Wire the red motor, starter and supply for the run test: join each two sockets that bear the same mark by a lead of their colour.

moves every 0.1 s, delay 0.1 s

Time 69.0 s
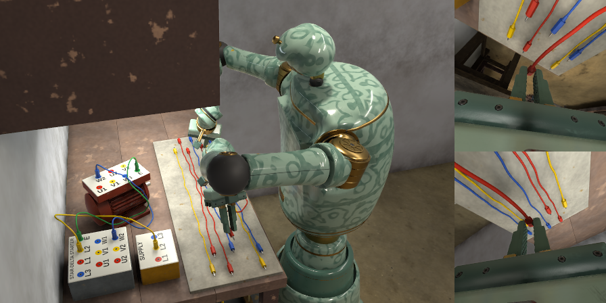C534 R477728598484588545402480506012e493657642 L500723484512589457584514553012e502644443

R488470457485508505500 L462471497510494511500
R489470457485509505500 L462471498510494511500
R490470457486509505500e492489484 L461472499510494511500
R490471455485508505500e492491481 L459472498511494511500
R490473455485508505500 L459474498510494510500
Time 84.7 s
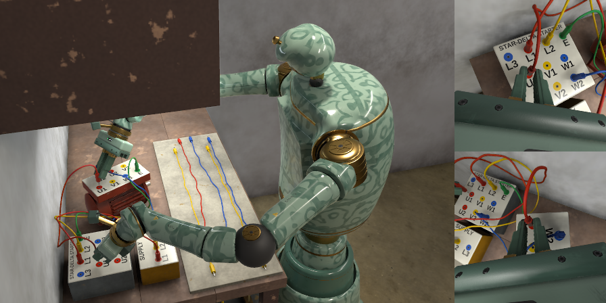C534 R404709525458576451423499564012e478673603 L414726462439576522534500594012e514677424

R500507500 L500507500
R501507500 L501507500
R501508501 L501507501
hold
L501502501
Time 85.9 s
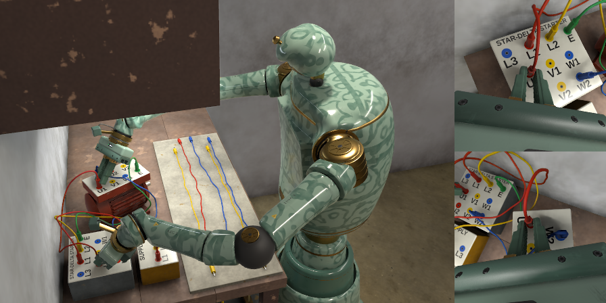C534 R404714525457576451423499564012e479676602 L414732462440576522534500594012e514680425

R501514500502499497500
hold
L500514500499500497500
hold
hold
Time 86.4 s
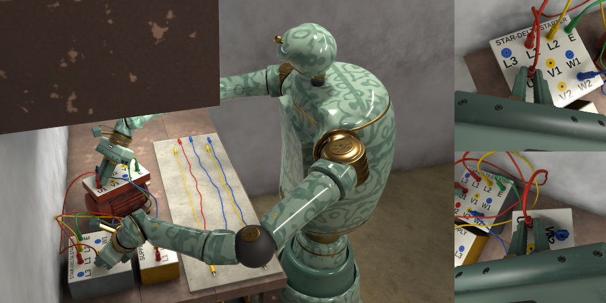C534 R404714525457576451423499564012e479676602 L414732462439576522534500594012e514681426

R501506500502500498500 L501506500500500498500
R501500500500500499500e499495504 L501500500500500499500
R501498501 L501498500500501500500
hold
L501498500500500500500
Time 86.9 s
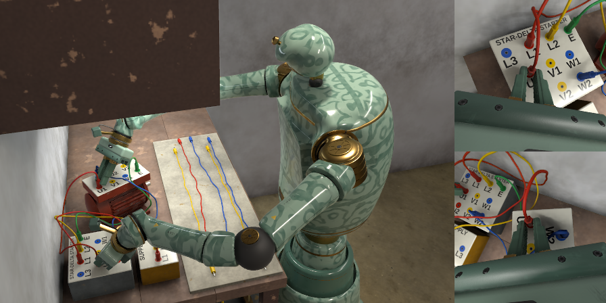C534 R404715525458576450423500564012e479675603 L414732462439576523535500594012e514680425

hold
R501498501500500501510 L501498500500500500510
hold
R501498501500500500500
R500500500
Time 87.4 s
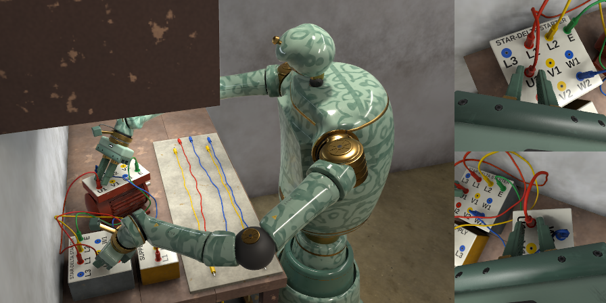C534 R404714525458576451423499564022e479675603 L414731462439576523535500594022e515680425

R500499500
R503492504 L504494499
R507483508 L508486498e505490491
R512472515 L513477496
R516465520501499500500 L518472496499500499500
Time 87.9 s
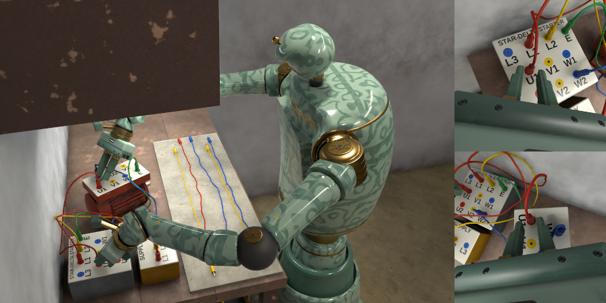C534 R406709527458576451423499564022e479673606 L416727461439576523535500594022e516678423

R519464526505497499500 L521469495496502496500
R520467530509495498500 L523469495493505493500
R521473534513494497500 L525472496490507491500
R522479537516492496500 L528474497488508489500
R523486540517492495500 L531477498487508487500
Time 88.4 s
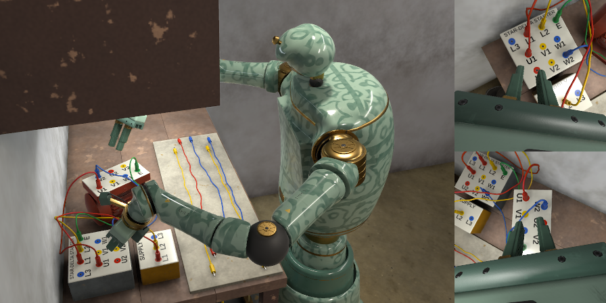C534 R416692543463584460419492558022e481662619 L428711459449584517542507591022e520668416

R523493543518492495500 L533480499487508487500
R522500544518492496500 L535485501487508488500
R521505544518491496500 L537490503487508487500
R521509543518491495500 L538496505486508487500
R519513542518492495500 L537501506487508487500
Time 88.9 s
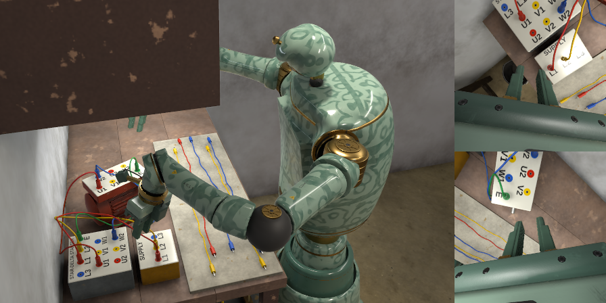C534 R427691567474595485410482540022e485654629 L447703459471596501557517580022e521657415

R518517542518492496500 L537507507487508487500
R518519541518492496500 L536511508487508487500
R517521540518492496500 L534514508487508487500
R516523538517492496500 L532517509487508488500
R515526537517493496500 L530520509487508488500
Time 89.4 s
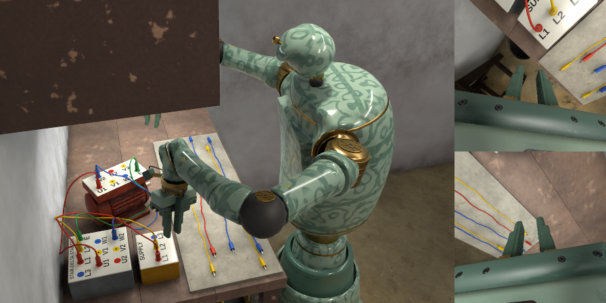C534 R437701589481597514404479519022e490654638 L466708463491598480573520566022e518651419

R515527536518493496500 L529521509487508487500
R514529535518492496500 L527523509487508487500
R513530534517492496500 L525525509487508488500
R513532532517492496500 L523526509487508488500
R512533530517493496500 L521527508487508488500
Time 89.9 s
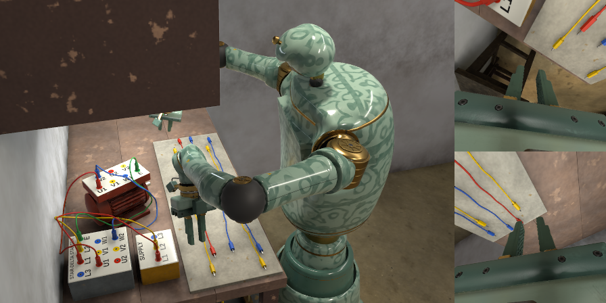C534 R445717608484589542401483499022e494659644 L481721468508589456586516548022e508650429

R511534528517493496500 L518529507488507489500
R510536526518492496500 L516531507488507488500
R508535520517492496500 L512529506487508488500
R505531513516493497500 L508525504488508489500
R503524508514494497500 L504519502490507491500
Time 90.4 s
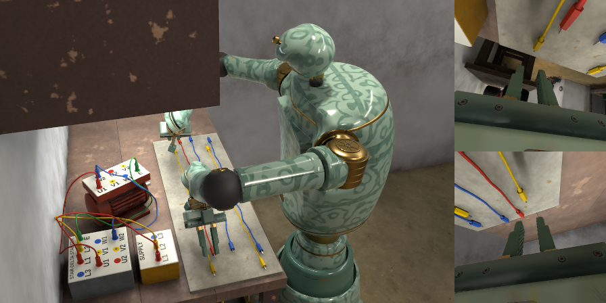C534 R450736622483573566402495480022e494669644 L489737472518572434594506532022e498658448

R502515503511495498500 L502512501493505493500
R501507500506497499500 L501505501496503496500
hold
hold
hold
R500506500 L499507499
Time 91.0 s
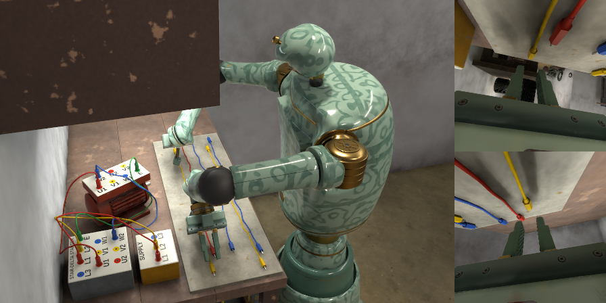C534 R450742623480564574403500474022e492674639 L490742472520564426597500526022e495664458

R499512499 L498514498
R499514499 L499515498
R500512500 L500512499
R501509500 L501509500
R501505500 L500506501
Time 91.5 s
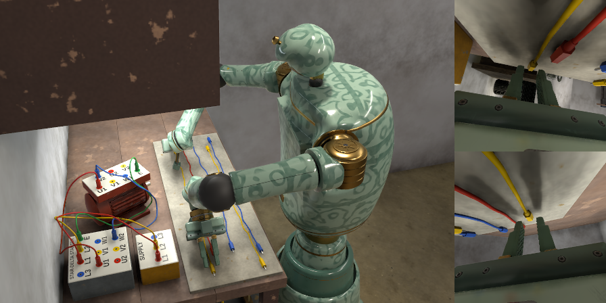C534 R450748623480564574403500474022e491677637 L489748472520564426597500526022e495669458

hold
R500501500
R501500500500500500478 L501499500500500501478
hold
hold
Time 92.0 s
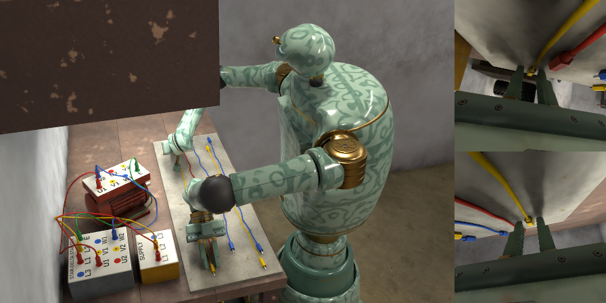C534 R450749623480564574403500474021e491678637 L489750472520564426597500526018e495670458

hold
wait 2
R505493495495501501500 L500492504504498503500e502496491
R511485488490503501500 L498483508508496507500
R518474480486505501500 L493472508510494509500
R522467475484506501500 L486464506512492510500
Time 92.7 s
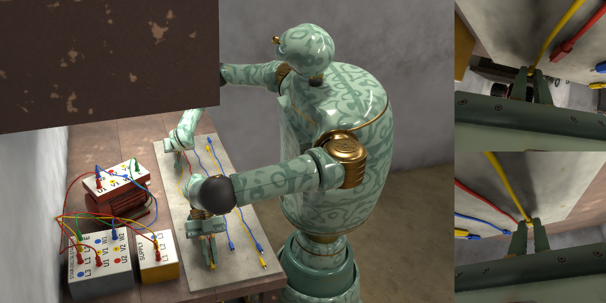C534 R452746620481569569403497476012e493675640 L488746474518570431596504529012e496667455

R521463472483506501500 L480461502513492511500
R519461470483506501500 L477461498512492512500
R516460469483507501500 L475463495512492512500e515480471
R513460468483507500500 L473465493512492511500e516487472
R509460467483506500500 L471466492512492511500
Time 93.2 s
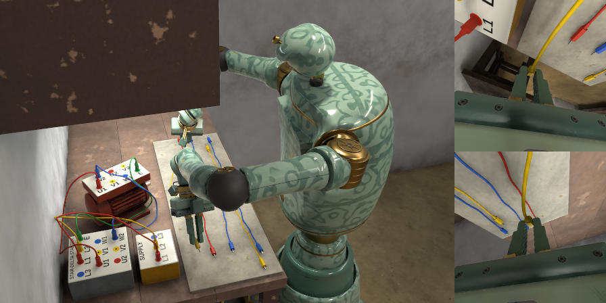C534 R462726605485587546401489489012e496662646 L477725474510587451588515545012e502653440

R506459467483506501500 L470466491512492512500
R503459467483506501500 L469468491512493512500
R500459465483506501500 L468469491513493512500
R496461465483506501500 L467470490513493512500
R492462465482506501500 L466471490512492512500
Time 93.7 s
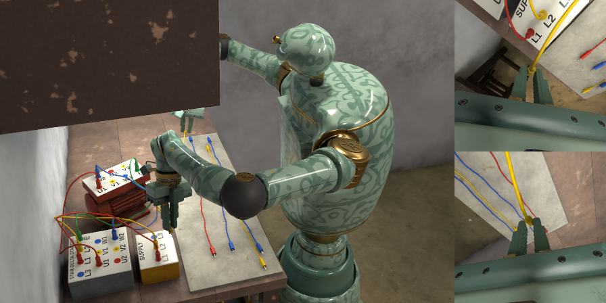C534 R465705587487597518401486505012e496651645 L460707469495597474576520562012e509648429

R489463465482506502500 L465473491512492512500
R485464465483506502500 L463473491513493512500
R480467464483505501500 L462475491513493512500
R476470464482505502500 L460478492512492512500
R472475466482506502500 L458482494512492513500
